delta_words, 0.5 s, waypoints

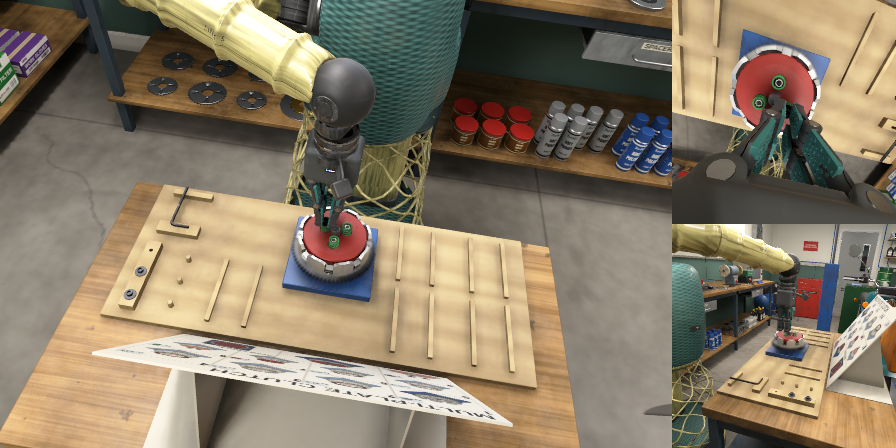R 35 627 534, -1 100 0, -99 -1 15, 8. Camera 752, 6 78 63, 100 -8 0

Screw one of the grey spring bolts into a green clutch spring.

R right 5 near 3 cw 26 tipright 1 close 8
